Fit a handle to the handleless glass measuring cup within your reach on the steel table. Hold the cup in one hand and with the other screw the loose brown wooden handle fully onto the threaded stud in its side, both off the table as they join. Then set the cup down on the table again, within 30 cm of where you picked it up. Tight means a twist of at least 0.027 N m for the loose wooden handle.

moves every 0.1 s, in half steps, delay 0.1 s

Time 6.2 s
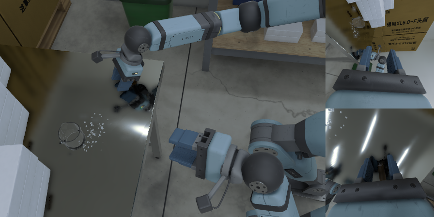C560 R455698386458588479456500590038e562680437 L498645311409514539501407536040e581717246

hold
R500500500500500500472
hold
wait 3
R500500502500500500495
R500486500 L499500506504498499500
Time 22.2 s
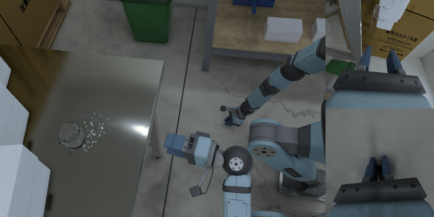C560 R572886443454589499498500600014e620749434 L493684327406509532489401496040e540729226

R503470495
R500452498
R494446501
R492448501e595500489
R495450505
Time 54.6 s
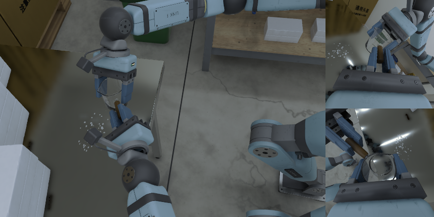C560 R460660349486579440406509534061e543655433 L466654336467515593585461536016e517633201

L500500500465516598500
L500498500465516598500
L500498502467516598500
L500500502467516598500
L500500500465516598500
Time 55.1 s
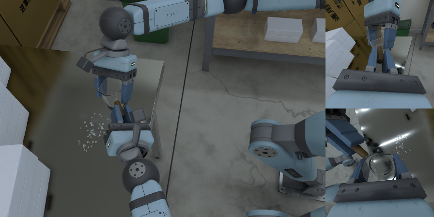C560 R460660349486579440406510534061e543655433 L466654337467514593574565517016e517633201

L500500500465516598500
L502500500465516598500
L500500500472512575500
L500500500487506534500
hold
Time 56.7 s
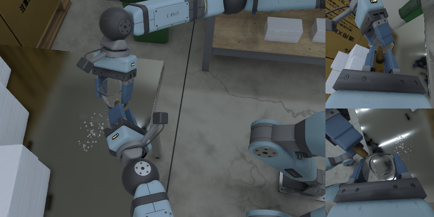C560 R460660349486579440406509534061e543655433 L466654337467514593565575511025e517632201

L502500502535486404500
L500500500535484404500
L500498500533484406500
L500500500533486406500
L500500500533486404500
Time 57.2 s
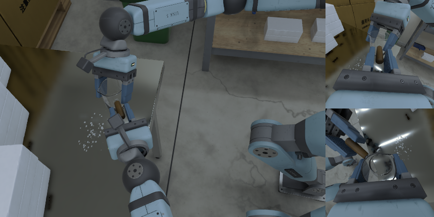C560 R460660349486579440406509534061e543655433 L466654337467514593594498534025e517633201

L500500500533486404500
L500500500533486406500
L500500500533486406500
L500500500535484404500
L500500500533484404500
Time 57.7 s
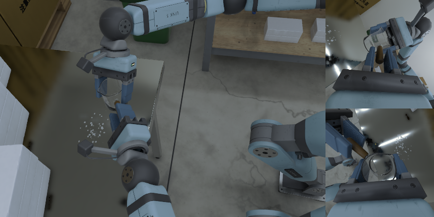C560 R460660349486579440406509534061e543655433 L466654337467514593538411527025e518634201

L500500500533486404500
L500498500533486406500
L500500500533486406500
L500500500535486404500e506522499
L500500500535486404500e510534497
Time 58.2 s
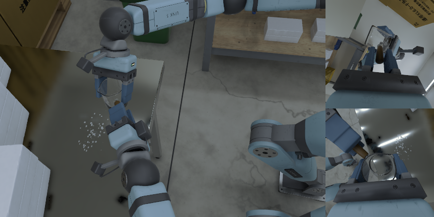C560 R460660349486579440406509534061e543655433 L466654337467514593449414495025e518636201

L502502500535486402500e510542501
L500500500533484404500
L500498500533484404500e517560506
L500500500535486404500
L500500500535486406500
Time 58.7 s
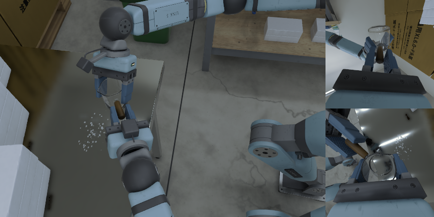C560 R460660349486579440406509534061e543655433 L466654337467514593406485469025e521648202

L500502500533486404500
L500500500533486404500
L500500500535484404500
L500500500535484404500
L500500500533486404500
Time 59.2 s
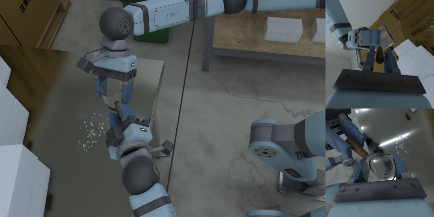C560 R460660349486579440406509534061e543655433 L466654337467514593440573467025e525660204

L500500502533486404500e512532512
L500500502535484404500
L500500500535484404500
L502500500535486404500e514532516
L500500500530488415500
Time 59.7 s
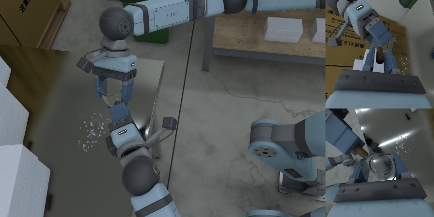C560 R460660349486579440406509534061e543655433 L466654337467514593528596495025e529671209

L500500500525490434500
L500500500516492457500
L500498500505496481500
hold
L500500500
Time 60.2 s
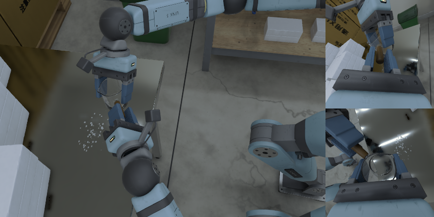C560 R460660349486579440406509534061e543655433 L466654337467515593566574512025e532676212

L500500500500500502487
hold
hold
hold
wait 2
L500500500491504521495
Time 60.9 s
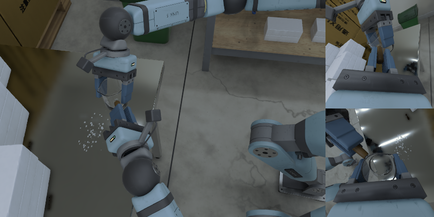C560 R460660349486579440406509534061e543655433 L466654337467514593565575512016e532676212

L500500500478510562500
L500500500468514591500e483464480
L500500500464516600500
L500500500464516600500
L500500500463516598500
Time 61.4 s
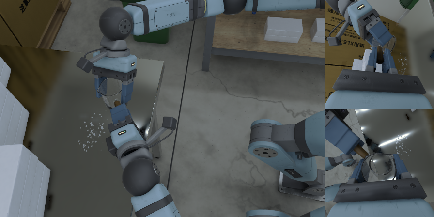C560 R460660349486579440406510534061e543655433 L466654337467514593511599489016e529670208

L500500500463516598500
L500500500466516600500e484456484
L500500500466516600500
L500498500464514600500
L500498500464514600500
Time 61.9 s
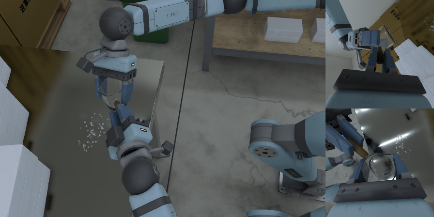C560 R460660349486579440406510534061e543655433 L466654337467514593420549464016e524657204

L500498500466516600500
L500498500466516600500
L502500500466516600500
L502500500463516598500e481432493
L502500500463516598500
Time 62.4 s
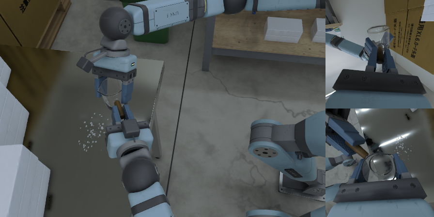C560 R460660349486579440406510534061e543655433 L466654337467514593412460474016e521647201

L502498500464516600500
L502500500466516600500
L502500500465516598500
L500500500465514598500
L500500500465514598500
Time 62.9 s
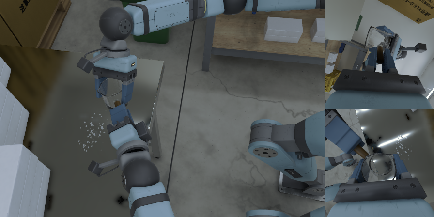C560 R460660349487579440406510534061e543655433 L466654337467514593483402509016e518635201

L502500500465516598500
L502498500465516598500
L500498500466514600500
L500500500466514600500
L500500498465516598500
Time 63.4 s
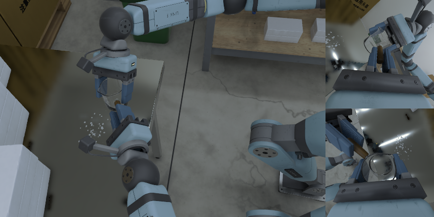C560 R460660349486579440406509534061e543655433 L466654337467514593576446535016e517634201

L502500500465516598500
L500500500466516600500
L500500500464516600500
L500498500464514600500
L502498500466516600500
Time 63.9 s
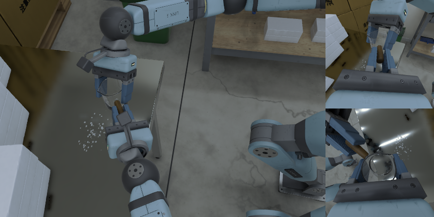C560 R460660349486579440406509534061e543655433 L466654337467514593590533527017e517632201

L500500498466516600500
L498502498468514587500
L500500500476510570500
L502498502481508551500
L502500500487506536500
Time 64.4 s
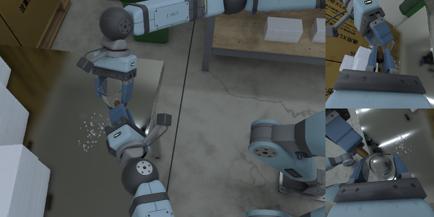C560 R460660349486579440406509534061e543655433 L466654337467514593533594498017e517632201

L500500500491504523500
L500500498494502515500
L500500500497502508500
hold
hold
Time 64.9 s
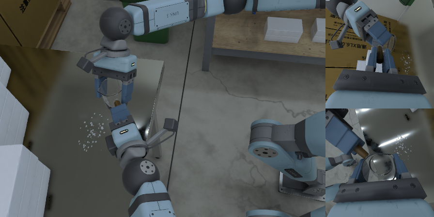C560 R460660349486579440406509534061e543655433 L466654337467514593512599489017e517631201

L500500500500500500514
hold
hold
hold
L501500496500500500507
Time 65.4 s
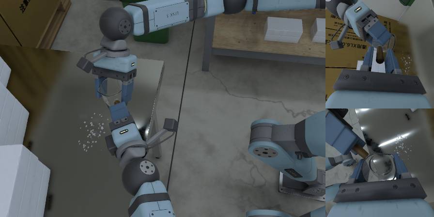C560 R460660349486579440406509534061e543655433 L466654337467514593512599489030e517632201

L507498481
R500502500500502500500 L513494462500500500513
R494520501504506501500 L520490441
R484546500508512503500 L528486425500500500509
R476572501513520504500 L531482417
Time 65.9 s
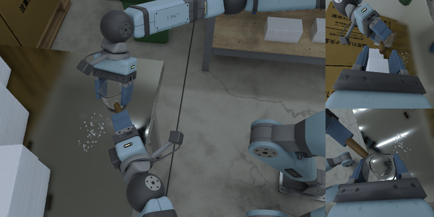C560 R459663349484580442407508537061e543655433 L470653326467514593512599489059e521631194

R470590502517526504500 L529480417500500500507
R472596502515522504500 L528482423
R480592501508514503500 L523486434500502500504
R488578502504506501500 L517488449
R494558501 L511492466500500500500
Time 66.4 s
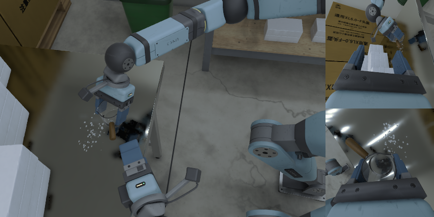C560 R453688349473585455415501553061e545661429 L477648306467514593512599489071e537632175

R498534500 L506496483
R500518500
hold
hold
R500504500500500500519 L500500500
hold
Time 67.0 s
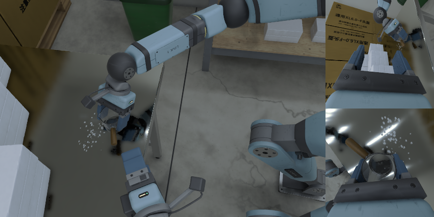C560 R452694349472585455415500553061e546664428 L478647303467514593512599489071e541632172

hold
hold
R500494500500500500505
R505482507
R510468517500500500506
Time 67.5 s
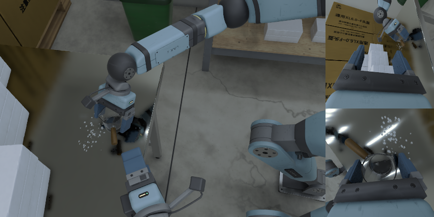C560 R452694349472585455415500553085e546664428 L478647303467514593512599489071e541632172

R516448528
R521434533
R521426533e507480535
R521424533
R518430530
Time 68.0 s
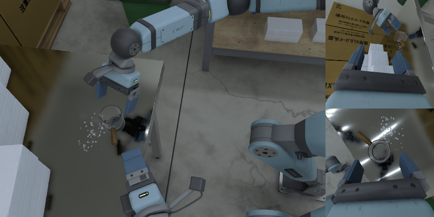C560 R457677357472585455415500553091e547660437 L478647303467514593512599489071e541632172

R516440526
R511454519
R508468513
R505486507
hold
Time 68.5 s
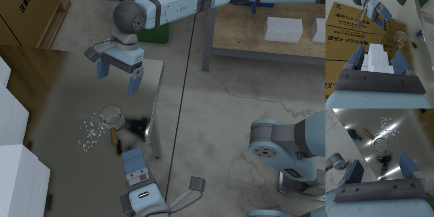C560 R461664363472585456415500553091e549654443 L478647303467514593512599489071e541632172

hold
hold
hold
hold
hold
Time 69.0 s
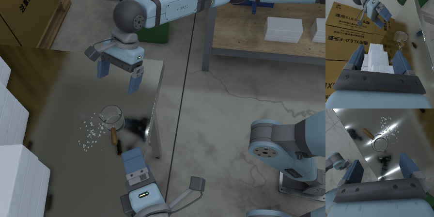C560 R461664363472585455415500553091e549654443 L478647303467514593512599489071e541632172

hold
hold
hold
hold
hold
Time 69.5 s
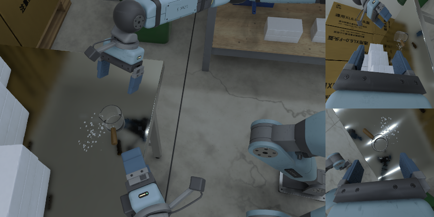C560 R461664363472585455415500553091e549654443 L478647303467514593512599489071e541632172

done
